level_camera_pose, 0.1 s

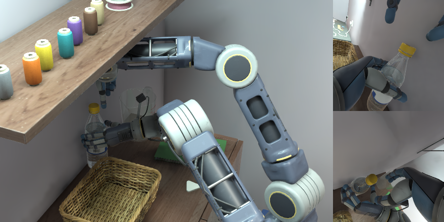R -160 708 1162, 0 100 0, -4 0 100, 52, tips 13 7 105, 20 72 106, 5 72 105, -9 34 56. L -193 826 1172, -78 29 55, 57 0 82, 81, tips 13 10 103, 18 -89 104, 3 -89 105, -11 -90 102. Camera 1755, 1 54 84, 100 -2 0
R460677541500600500496500600052t500500500i500500500m500500500r500500500 L452706543422529555557500582081t500500500i500500500m500500500r500500500

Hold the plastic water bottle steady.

Lt500496501i500505501m500505500r500505500
